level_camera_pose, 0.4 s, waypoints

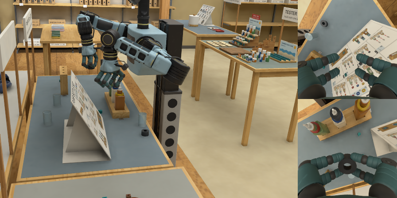R -283 504 1747, 14 99 2, -13 4 -99, 11, tips 19 -14 108, 19 13 108, -19 14 109, -19 -14 108. L -144 482 1378, 0 100 0, -56 0 -83, 33, tips 19 25 109, 19 -25 109, -19 -24 109, -19 25 109. Base. Camera 728, 2 35 94, 100 -5 0
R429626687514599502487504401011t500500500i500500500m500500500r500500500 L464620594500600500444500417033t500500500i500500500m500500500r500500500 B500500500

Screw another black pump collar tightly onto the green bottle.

R431625688514599502486504401000t500505497i500493496m500490492r500510493 L465620596500600500444500417034 B424449500
